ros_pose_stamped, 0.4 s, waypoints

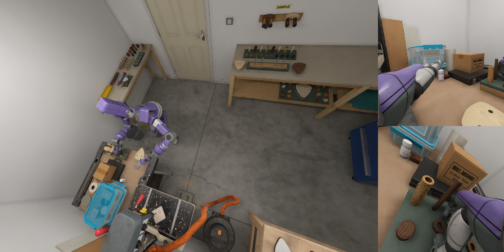R 500 -226 52, 0 0 -100, 95 -31 0, 26, tips 16 19 106, 16 75 107, 6 44 75, -10 41 66. L 515 130 99, 11 -65 -75, -89 28 -37, 30, tips 56 -104 74, 27 -144 97, 4 -153 102, -18 -144 97. Base. Camera 472 1034 1553, -31 -30 -90, -29 93 -21
right_pose: {position: {x: 0.4997, y: -0.2255, z: 0.0516}, orientation: {x: -0.808, y: -0.589, z: 0.001, w: 0.002}}
right_gripper: {position: 0.0257}
right_thumb: {thumb_x: 0.0161, thumb_y: 0.0188, thumb_z: 0.1065}
right_index: {index_x: 0.0163, index_y: 0.0751, index_z: 0.1074}
right_middle: {middle_x: 0.0060, middle_y: 0.0440, middle_z: 0.0745}
right_ring: {ring_x: -0.0100, ring_y: 0.0405, ring_z: 0.0663}
left_pose: {position: {x: 0.5150, y: 0.1297, z: 0.0987}, orientation: {x: 0.505, y: -0.789, z: 0.322, w: 0.139}}
left_gripper: {position: 0.0299}
left_thumb: {thumb_x: 0.0561, thumb_y: -0.1036, thumb_z: 0.0743}
left_index: {index_x: 0.0266, index_y: -0.1436, index_z: 0.0968}
left_middle: {middle_x: 0.0041, middle_y: -0.1532, middle_z: 0.1019}
left_ring: {ring_x: -0.0178, ring_y: -0.1445, ring_z: 0.0973}
base: {forward: 0.0000, left: 0.0000, turn_left: 0.000}

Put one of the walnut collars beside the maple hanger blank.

right_pose: {position: {x: 0.4998, y: -0.2257, z: 0.0401}, orientation: {x: -0.807, y: -0.590, z: 0.000, w: 0.000}}
right_gripper: {position: 0.0231}
right_thumb: {thumb_x: 0.0160, thumb_y: 0.0218, thumb_z: 0.1065}
right_index: {index_x: 0.0163, index_y: 0.0720, index_z: 0.1073}
right_middle: {middle_x: 0.0060, middle_y: 0.0435, middle_z: 0.0744}
right_ring: {ring_x: -0.0100, ring_y: 0.0397, ring_z: 0.0663}
left_pose: {position: {x: 0.5149, y: 0.1299, z: 0.0995}, orientation: {x: 0.505, y: -0.789, z: 0.322, w: 0.139}}
left_gripper: {position: 0.0298}
left_thumb: {thumb_x: 0.0558, thumb_y: -0.1036, thumb_z: 0.0744}
left_index: {index_x: 0.0264, index_y: -0.1431, index_z: 0.0972}
left_middle: {middle_x: 0.0041, middle_y: -0.1540, middle_z: 0.1023}
left_ring: {ring_x: -0.0178, ring_y: -0.1451, ring_z: 0.0971}
base: {forward: -0.0002, left: -0.0006, turn_left: 0.000}
